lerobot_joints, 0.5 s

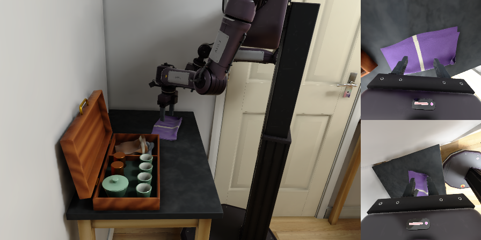R joints -35 2 -5 128 -3 -74 88, 338 -189 164, 31 6 -95, -93 -17 -32, 30. L joints 13 2 -39 75 -51 -76 76, 392 -21 63, 3 -4 -100, -20 -98 3, 69. Torso joints 945. Base. Camera -9 1132 600, 25 -87 -41, -95 -30 6
{"right_j1.pos": -35.4, "right_j2.pos": 2.4, "right_j3.pos": -4.5, "right_j4.pos": 127.5, "right_j5.pos": -3.2, "right_j6.pos": -73.6, "right_j7.pos": 88.2, "right_grip.pos": 27, "left_j1.pos": 13.1, "left_j2.pos": 2.5, "left_j3.pos": -38.7, "left_j4.pos": 75.1, "left_j5.pos": -50.9, "left_j6.pos": -76.2, "left_j7.pos": 76.5, "left_grip.pos": 62, "t1.pos": 945.2, "forward.pos": 0.0, "left.pos": 0.0, "turn_left.pos": 0.0}

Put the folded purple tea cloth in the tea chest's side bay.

{"right_j1.pos": -35.4, "right_j2.pos": 2.4, "right_j3.pos": -4.5, "right_j4.pos": 127.5, "right_j5.pos": -3.2, "right_j6.pos": -73.6, "right_j7.pos": 88.2, "right_grip.pos": 27, "left_j1.pos": 12.6, "left_j2.pos": 0.6, "left_j3.pos": -39.0, "left_j4.pos": 71.2, "left_j5.pos": -40.5, "left_j6.pos": -77.3, "left_j7.pos": 83.8, "left_grip.pos": 62, "t1.pos": 945.2, "forward.pos": 0.1, "left.pos": 0.0, "turn_left.pos": 0.0}
